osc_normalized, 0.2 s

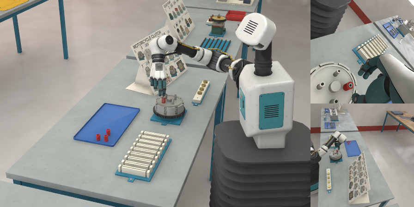R 390 -374 146, 0 1 -100, 2 100 1, 40, tips 15 19 125, 23 74 125, 6 74 125, -10 41 65, -22 39 59. Base. Camera 517 1468 1054, -5 -88 -47, -100 5 1

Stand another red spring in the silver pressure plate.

[0.224, -0.020, 0.072, 0.114, -0.006, -0.194, 0.17, 0.000, 0.000, 0.000, 0.000, 0.000, 0.000, 0.000, 0.000, 0.000, 0.000, 0.000, 0.007, 0.000, 0.000, 0.000, 0.000, 0.000, 0.000]
